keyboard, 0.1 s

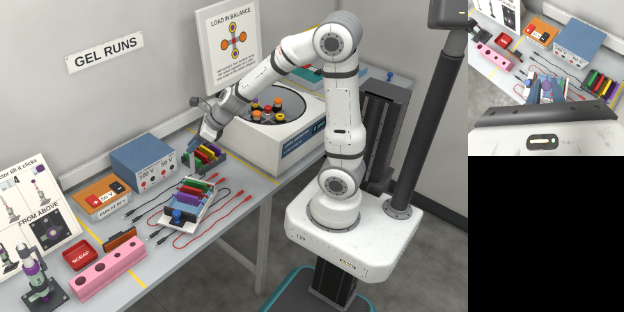R -134 837 1074, -60 80 6, 9 -1 100, 20. Base. Camera 1117, 0 63 78, 100 0 0

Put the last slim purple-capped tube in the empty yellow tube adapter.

> d15 r6 w18 e3 x2
